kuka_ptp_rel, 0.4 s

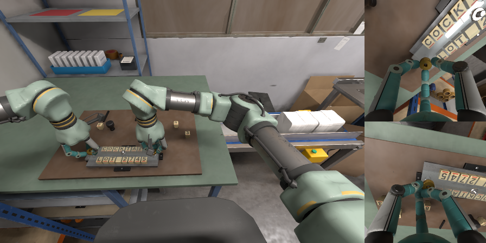R joints 79 1 -79 95 -146 128 159, 423 81 971, 0 -1 -100, 39 92 -1, 9, tips 0 -13 147, -10 2 137, -9 -12 142. L joints 100 62 -105 116 -119 99 -88, 432 326 970, 1 0 -100, -35 -94 -1, 23, tips 0 22 146, 12 -15 147, -15 -9 145. Torso joints 393. Base. Head -3 45. Camera 106 -4 1430, 71 -4 -71, -6 -100 0

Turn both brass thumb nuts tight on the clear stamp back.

R: PTP_REL {A1 -0.01, A2 -0.03, A3 -0.02, A4 0.09, A5 -0.04, A6 0.03, A7 0.09}
R: GRIP(23.4)
L: PTP_REL {A1 1.16, A2 -0.39, A3 -1.68, A4 -0.17, A5 0.73, A6 -0.78, A7 -13.65}
L: GRIP(9.1)
L: SET_thumb({thumb_x 0.0, thumb_y 2.1, thumb_z 1.3})
L: SET_middle({middle_x 1.2, middle_y -2.5, middle_z 0.6})
